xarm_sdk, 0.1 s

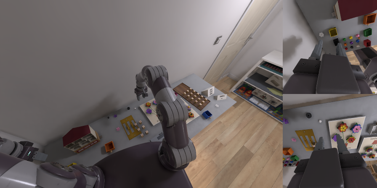R 532 -179 176, 0 0 -100, 30 -95 0, 43. L 240 433 292, 0 0 -100, -28 -96 0, 48. Base. Head -17 50. Camera 16 -22 866, 62 -19 -76, -30 -96 0
right.set_servo_cartesian([531.6, -179.3, 176.1, -179.9, 0.2, 17.7])
right.set_gripper_position(387)
left.set_servo_cartesian([239.5, 432.5, 291.6, -179.8, -0.2, -16.1])
left.set_gripper_position(434)
base.move(0.0, 0.0, 0.0)
head.move(-17.2, 49.8)

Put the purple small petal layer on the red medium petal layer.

right.set_servo_cartesian([529.4, -128.4, 176.2, -180.0, 0.3, 19.2])
base.move(0.0, -0.1, 0.0)
head.move(-17.1, 49.8)
